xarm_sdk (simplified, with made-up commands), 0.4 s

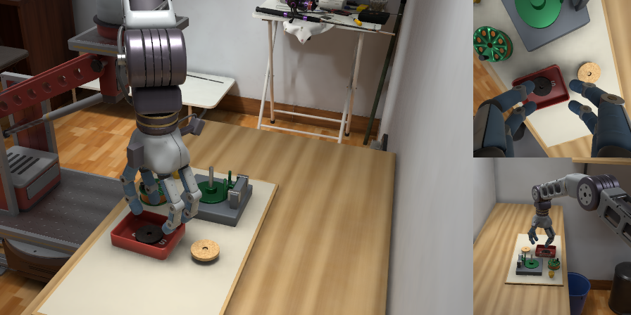R 657 -660 75, 0 0 -100, 92 -39 0, 51, tips 18 -34 146, 18 34 146, -18 34 147, -18 -34 146. Base. Camera 942 -1257 561, -23 83 -51, 96 29 4
arm.set_servo_cartesian([657.1, -660.0, 74.6, -179.9, 0.0, 67.2])
arm.set_gripper_position(347)
arm.move_thumb(18.3, -33.6, 146.3)
arm.move_index(18.4, 33.9, 146.4)
arm.move_middle(-18.4, 33.8, 146.5)
arm.move_ring(-18.4, -33.8, 146.3)
base.move(0.0, 0.0, 0.0)

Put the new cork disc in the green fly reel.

arm.set_servo_cartesian([710.4, -665.2, 73.4, -179.8, 0.1, 25.7])
arm.set_gripper_position(351)
arm.move_thumb(18.3, -33.8, 146.3)
arm.move_index(18.4, 34.5, 146.4)
arm.move_middle(-18.4, 34.8, 146.5)
arm.move_ring(-18.4, -34.7, 146.3)
